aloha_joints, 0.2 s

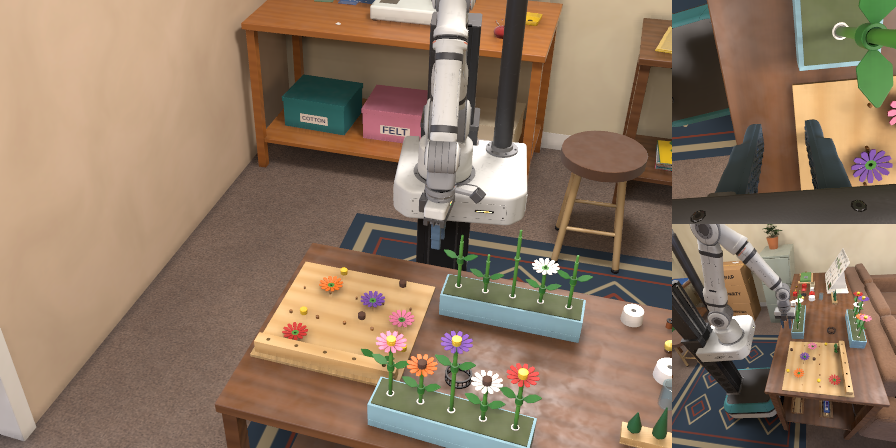R joints -1 12 134 0 34 -80, 413 9 145, -1 0 -100, 99 -16 -1, 31. Torso joints 521. Base. Camera 1943 80 1279, -80 -16 -58, -18 98 -3
[-0.024, 0.206, 2.346, 0.007, 0.600, -1.391, 0.28, 0.521, 0.000, 0.000, 0.000]

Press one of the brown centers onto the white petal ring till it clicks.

[0.101, 0.287, 2.329, -0.010, 0.535, -1.503, 0.28, 0.521, 0.000, 0.000, 0.000]
